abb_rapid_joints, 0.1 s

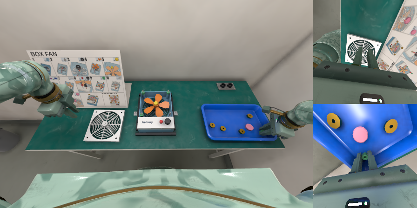R joints 74 91 -103 101 99 -61 -36, 320 -536 18, 0 0 -100, 90 -43 0, 17. L joints 53 74 -53 126 112 -110 -7, 378 340 141, -1 0 -100, 100 -1 -1, 16. Torso joints 292. Base. Camera 153 -1 563, 53 -1 -85, -2 -100 0
T_ROB_R: MoveAbsJ [73.8,91.4,-103.0,100.7,98.7,-61.2,-35.8], vmax, fine, tool0;
T_ROB_R: g_MoveTo 16.6;
T_ROB_L: MoveAbsJ [53.1,74.1,-53.0,125.9,112.3,-110.1,-7.4], vmax, fine, tool0;
T_ROB_L: g_MoveTo 15.6;
Set_torso [291.9];
Set_base [0.0,0.0,0.0];

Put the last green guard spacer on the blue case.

T_ROB_R: MoveAbsJ [74.2,91.9,-102.4,102.3,98.4,-62.5,-33.7], vmax, fine, tool0;
T_ROB_R: g_MoveTo 0.0;
T_ROB_L: MoveAbsJ [53.0,74.2,-53.0,125.9,112.2,-110.0,-7.5], vmax, fine, tool0;
Set_base [0.0,-0.1,0.0];
